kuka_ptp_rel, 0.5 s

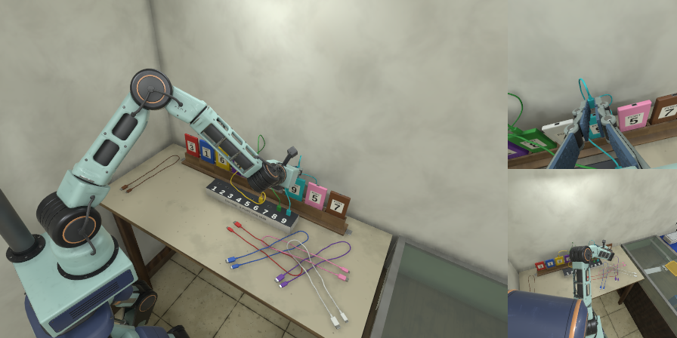R joints -3 43 -43 106 -62 -58 54, 691 -183 209, 85 18 -49, 21 -98 1, 11. Torso joints 346. Base. Camera -19 -635 865, 57 53 -62, 70 -72 3

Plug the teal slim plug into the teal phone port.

PTP_REL {A1 0.48, A2 1.20, A3 0.74, A4 0.15, A5 1.40, A6 -0.41, A7 -1.42}
GRIP(0.0)
